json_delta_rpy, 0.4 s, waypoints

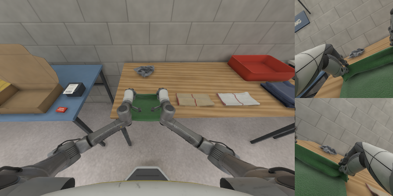R 674 -86 56, 69 13 -72, 73 -7 68, 2, tips 16 37 135, 26 52 135, 10 58 139, -11 52 131. L 669 105 56, 69 -12 -72, -73 -7 -68, 0, tips 17 -40 135, 26 -55 136, 2 -56 136, -12 -51 132. Base. Head 0 49. Camera 132 0 623, 66 0 -75, 0 -100 0

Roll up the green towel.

{"right": {"position": {"x": -13.8, "y": -1.9, "z": -7.1}, "rotation": {"roll": -0.1, "pitch": -0.1, "yaw": 0.0}, "grip": 0.00, "thumb": {"thumb_x": 5.5, "thumb_y": 40.0, "thumb_z": -18.7}, "index": {"index_x": -7.3, "index_y": -19.3, "index_z": -9.5}, "middle": {"middle_x": -5.0, "middle_y": -17.2, "middle_z": -9.3}, "ring": {"ring_x": 0.1, "ring_y": -0.1, "ring_z": 0.0}}, "left": {"position": {"x": -12.8, "y": 2.3, "z": -7.6}, "rotation": {"roll": 0.1, "pitch": -0.2, "yaw": 0.1}, "thumb": {"thumb_x": 4.5, "thumb_y": -38.3, "thumb_z": -18.7}, "index": {"index_x": -6.1, "index_y": 22.6, "index_z": -10.5}, "middle": {"middle_x": 3.3, "middle_y": 13.2, "middle_z": -7.1}, "ring": {"ring_x": 0.0, "ring_y": -1.3, "ring_z": 0.1}}, "base": {"forward": 0.0, "left": 0.1, "turn_left": 0.0}}
